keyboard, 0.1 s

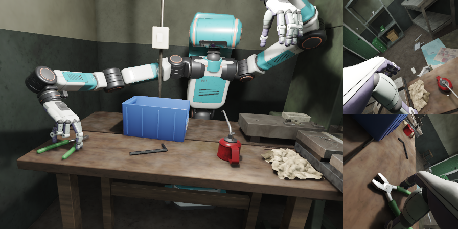R -332 301 613, -7 98 -18, 94 0 -34, 89, tips 15 -4 122, 23 97 121, 6 102 123, -9 31 78, -18 32 70. L 303 -47 645, 0 100 0, -7 0 100, 93, tips 15 10 122, 21 -103 119, 4 -105 123, -13 -106 119, -28 -102 98. Camera 1036, 2 29 96, 100 -5 0

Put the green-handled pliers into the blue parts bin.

R> x7 thumb 0 2 0
